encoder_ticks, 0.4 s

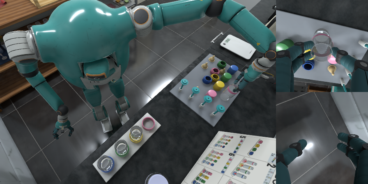R joints -18 24 -21 92 149 45 -36, 148 -386 465, 35 -37 -86, -15 -93 34, 61, tips 0 -39 145, 12 39 146, -12 39 146. L joints 80 99 -73 72 -74 81 -69, 447 611 930, 1 0 -100, 50 -87 1, 32, tips 0 26 145, 12 -24 147, -12 -24 146. Torso joints 439. Base. Camera 598 -35 1536, -46 23 -86, 41 91 3
1842,2324,1809,3098,3740,2557,1633,61,0,-39,145,12,39,146,-12,39,146,2954,3180,1223,2867,1212,2966,1269,32,0,26,145,12,-24,147,-12,-24,146,439,0,0,2048

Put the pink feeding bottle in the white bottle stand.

1842,2324,1809,3097,3740,2556,1634,61,0,-39,145,12,39,146,-12,39,146,3014,3207,1270,2920,1193,3061,1323,18,0,13,141,12,-14,144,-12,-15,144,439,0,0,2048
